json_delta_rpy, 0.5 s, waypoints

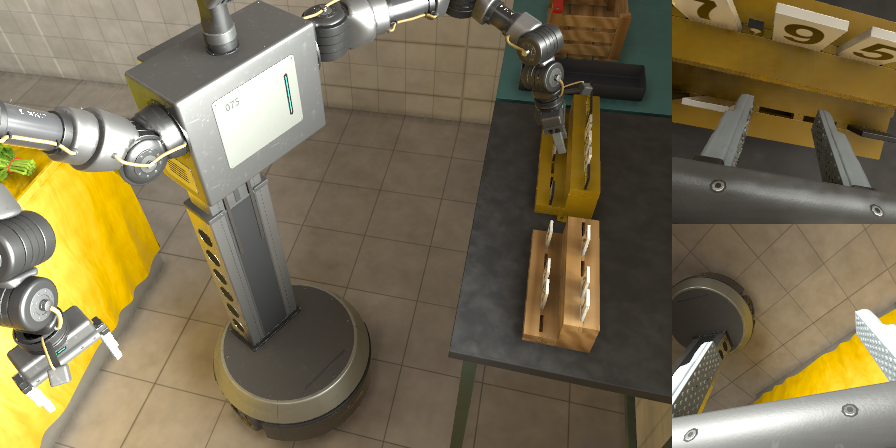R 319 -567 346, 0 0 -100, 0 -100 0, 110. L 516 645 125, 34 17 -92, 45 -89 0, 49. Base. Camera 965 -564 1154, -51 45 -74, 72 69 -8

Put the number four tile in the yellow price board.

{"right": {"position": {"x": -0.1, "y": -0.4, "z": -0.2}}, "left": {"position": {"x": 112.8, "y": -172.1, "z": 27.8}, "rotation": {"roll": 0.0, "pitch": 0.1, "yaw": 0.0}}}
